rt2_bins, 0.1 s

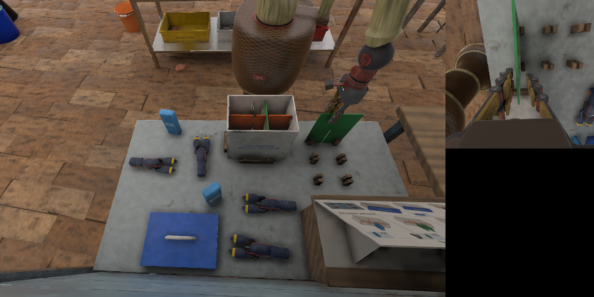R 349 330 163, 0 -1 -100, 96 29 0, 26. Base. Camera 951 101 821, -44 -18 -88, -32 95 -4

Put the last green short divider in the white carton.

0 128 128 128 128 128 128 255 128 128 128
